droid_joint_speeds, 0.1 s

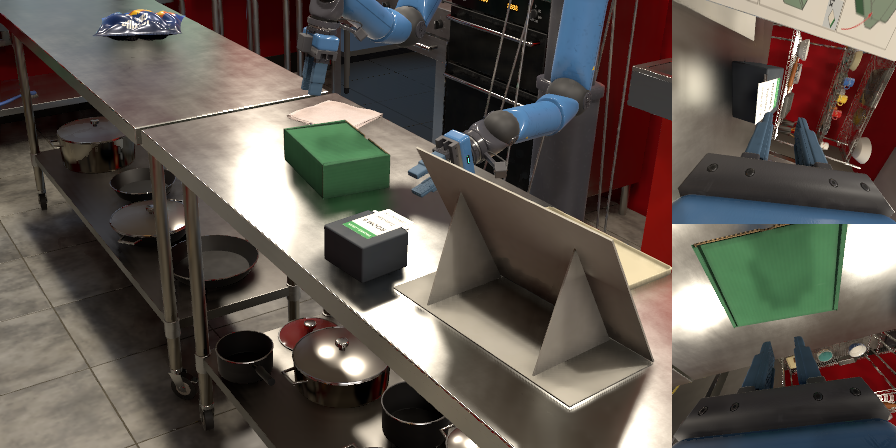R joints -20 41 83 -6 -113 25, 643 -31 1186, 21 -2 -98, 13 99 0, 30. L joints 21 1 98 32 -30 -123, 634 367 1105, 96 9 -26, 26 2 96, 32. Torso joints 845. Base. Camera 1586 1641 1801, -46 -77 -44, -86 52 0

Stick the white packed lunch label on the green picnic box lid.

[0.00, 0.00, 0.01, 0.00, 0.00, 0.00, 0.68, -0.06, 0.10, -0.59, 0.36, 0.49, -0.42, 0.69, 0.001, 0.000, 0.000, 0.00]
